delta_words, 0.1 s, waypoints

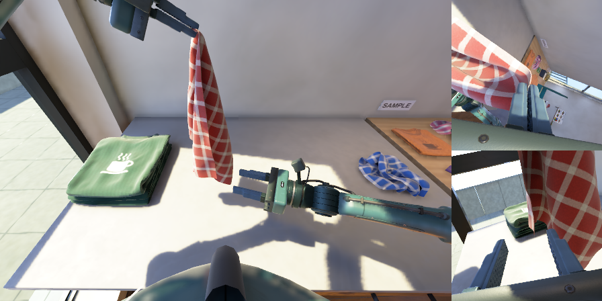R 41 375 299, -95 5 32, 32 0 95, 52. L -67 41 398, 77 49 41, 43 -87 24, 2. Base. Head 0 41. Camera 1335, 0 66 75, 100 0 0

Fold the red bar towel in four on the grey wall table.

R left 30 down 8 away 20 cw 2 tipright 1 L near 1 cw 1 close 1 B500500500 E500504
